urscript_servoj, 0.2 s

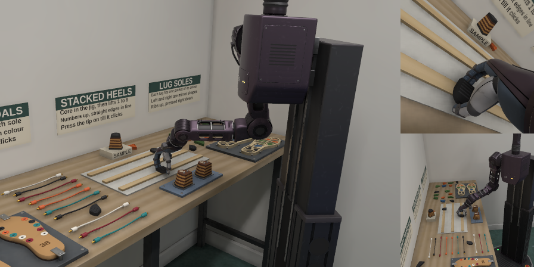R joints -20 13 9 106 -15 -65 57, 319 -339 24, 0 0 -100, 57 -82 0, 47, tips 12 9 104, 20 68 105, 5 69 105, -8 34 56, -18 33 50. Torso joints 870. Base. Camera 363 1028 601, -12 -95 -30, -99 11 5
servoj([-0.3430, 0.2222, 0.1656, 1.8491, -0.2638, -1.1422, 0.9896])
rq_move(107)
set_thumb([0.012, 0.009, 0.104])
set_index([0.020, 0.068, 0.105])
set_middle([0.005, 0.069, 0.105])
set_ring([-0.008, 0.034, 0.056])
set_little([-0.018, 0.033, 0.050])
set_torso([0.870])
set_base([0.000, 0.000, 0.0000])

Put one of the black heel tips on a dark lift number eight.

servoj([-0.3434, 0.2233, 0.1656, 1.8464, -0.2635, -1.1395, 0.9913])
rq_move(136)
set_thumb([0.012, 0.014, 0.104])
set_index([0.020, 0.062, 0.105])
set_middle([0.005, 0.063, 0.105])
set_ring([-0.008, 0.034, 0.055])
set_base([0.000, 0.000, 0.0002])
